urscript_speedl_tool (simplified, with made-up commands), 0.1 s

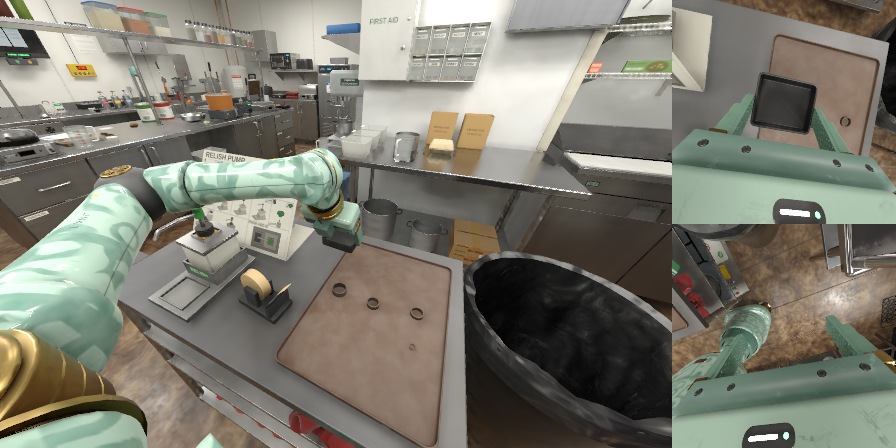R 522 200 -91, 0 100 0, 85 0 -52, 110. L 11 319 427, 23 88 42, 89 -1 -46, 79. Base. Head 31 34. Camera 497, 0 56 83, 100 0 0

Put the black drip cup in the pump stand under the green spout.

right: speedl(in_tool([0.000, 0.000, 0.000, 0.00, 0.00, 0.00]), a=5)
right: rq_move(0)
left: speedl(in_tool([-0.131, -0.189, -0.082, 0.02, -0.05, -0.06]), a=5)
left: rq_move(80)
set_base([0.000, 0.000, 0.00])
set_head([0.00, 0.00])
